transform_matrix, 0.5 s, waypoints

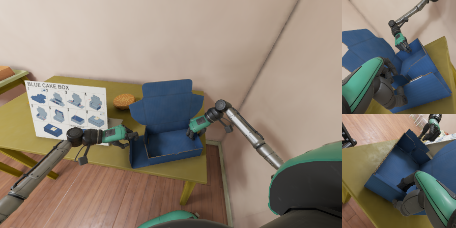R 423 -272 42, 3 -2 -100, 12 99 -1, 7, tips 15 35 123, 23 55 123, 6 57 122, -10 43 53, -22 42 51. L 462 39 77, 3 -50 -87, -3 86 -50, 17, tips 17 -26 104, 16 -73 107, 6 -43 75, -10 -40 66, -21 -39 60. Base. Head -18 42. Camera 102 -24 592, 67 -23 -70, -31 -95 2
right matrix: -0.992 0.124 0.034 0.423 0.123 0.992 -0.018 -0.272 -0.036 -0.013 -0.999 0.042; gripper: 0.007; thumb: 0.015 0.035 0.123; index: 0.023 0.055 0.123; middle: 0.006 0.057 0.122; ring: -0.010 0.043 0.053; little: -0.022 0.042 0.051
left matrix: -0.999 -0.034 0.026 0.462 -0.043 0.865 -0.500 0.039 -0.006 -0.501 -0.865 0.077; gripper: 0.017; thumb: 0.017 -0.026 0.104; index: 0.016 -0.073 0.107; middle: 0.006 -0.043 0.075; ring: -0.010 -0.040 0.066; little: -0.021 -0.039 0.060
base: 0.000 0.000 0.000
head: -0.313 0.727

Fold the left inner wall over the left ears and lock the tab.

right matrix: -0.991 0.131 -0.002 0.420 0.131 0.991 -0.016 -0.273 -0.001 -0.016 -1.000 0.025; gripper: 0.000; thumb: 0.016 0.049 0.118; index: 0.022 0.053 0.123; middle: 0.006 0.058 0.122; ring: -0.010 0.044 0.056; little: -0.021 0.042 0.052
left matrix: -0.999 -0.037 0.023 0.462 -0.044 0.865 -0.500 0.023 -0.001 -0.500 -0.866 0.071; gripper: 0.023; thumb: 0.017 -0.020 0.107; little: -0.022 -0.039 0.060
